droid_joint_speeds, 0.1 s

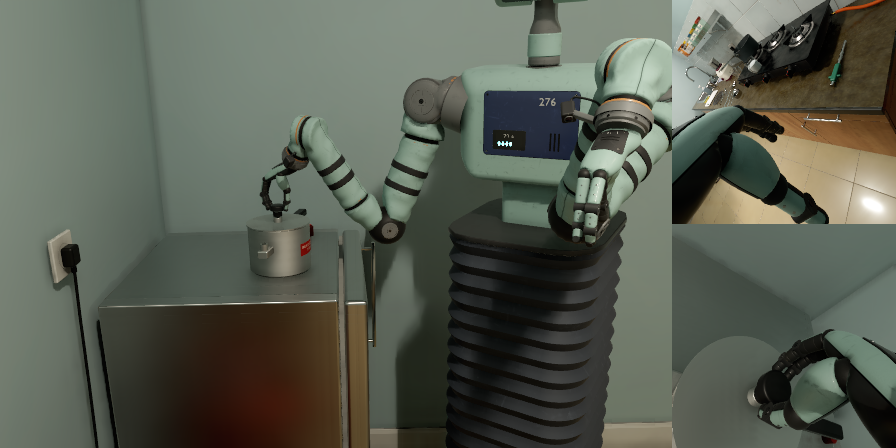R joints 10 12 51 134 46 -159 94, 224 -549 1007, 0 0 -100, 1 -100 0, 32, tips 11 16 104, 21 61 105, 6 61 105. L joints 60 -10 30 108 43 -154 45, 528 224 1144, 0 0 -100, -100 0 0, 81, tips 13 10 103, 18 -89 104, 3 -90 105. Torso joints 324. Base. Camera 1266 374 1349, -78 -56 -27, -58 82 -3

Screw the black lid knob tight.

[-0.55, 0.26, 0.21, 0.14, 1.06, 0.68, -1.09, 0.52, 0.005, -0.032, 0.000, 0.000, 0.015, 0.000, 0.000, 0.030, 0.000, 0.01, -0.01, 0.00, 0.02, 0.00, -0.02, 0.00, 0.00, 0.000, 0.000, 0.000, 0.000, 0.000, 0.000, 0.000, 0.000, 0.000, 0.000, 0.000, 0.000, 0.00]
